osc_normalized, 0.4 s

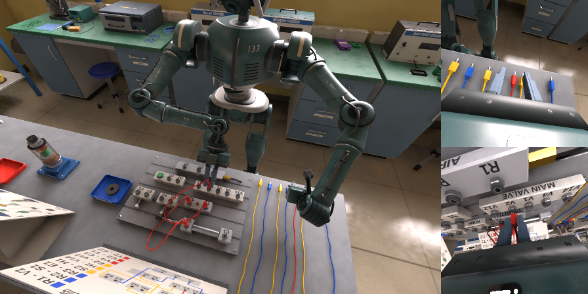R 486 4 71, 68 0 -74, 0 100 0, 13. L 399 326 50, -76 -1 -65, 0 100 -1, 36. Base. Camera 860 143 710, -65 -17 -74, -27 96 1

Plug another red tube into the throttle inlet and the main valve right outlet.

[-0.001, 0.001, -0.050, 0.000, 0.000, 0.000, 0.99, 0.000, 0.000, 0.000, 0.000, 0.000, 0.000, 0.34, 0.000, 0.000, 0.000]
